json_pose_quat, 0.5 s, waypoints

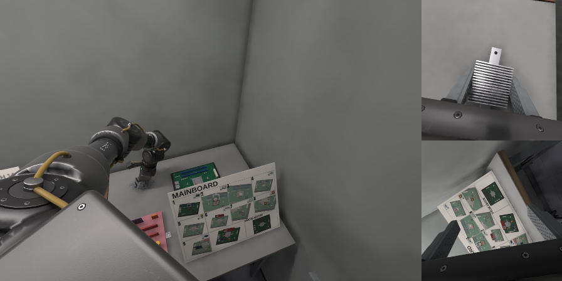R 327 -127 980, 67 53 -51, -51 -16 -84, 110. L 359 649 825, -35 35 -87, 71 70 0, 55. Base. Head 34 43. Camera 118 47 1624, 60 41 -69, 57 -82 0
{"right": {"position": [0.327, -0.127, 0.980], "rotation": [0.464, -0.743, 0.451, -0.171], "gripper": 0.110}, "left": {"position": [0.359, 0.649, 0.825], "rotation": [0.238, -0.374, -0.891, -0.099], "gripper": 0.055}, "base": [0.000, 0.000, 0.000], "head": [0.602, 0.758]}

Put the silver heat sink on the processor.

{"left": {"position": [0.364, 0.641, 0.872], "rotation": [0.229, -0.416, -0.876, -0.086], "gripper": 0.045}}
